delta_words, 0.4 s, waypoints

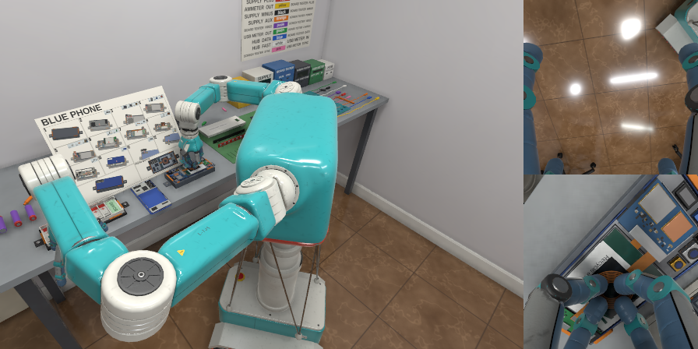R -221 688 923, -1 100 0, -66 -1 75, 13, tips 0 -13 123, 13 0 123, 0 13 123, -13 0 123. L -360 574 425, 0 100 0, 19 0 98, 126, tips 0 73 123, 73 0 123, 0 -73 123, -73 0 123. Base. Camera 729, 3 62 79, 100 -6 0

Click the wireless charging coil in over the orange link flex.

R left 2 up 14 near 2 cw 1 open 1t500499501i502500501m500500500r499500500 L left 1 B500500500
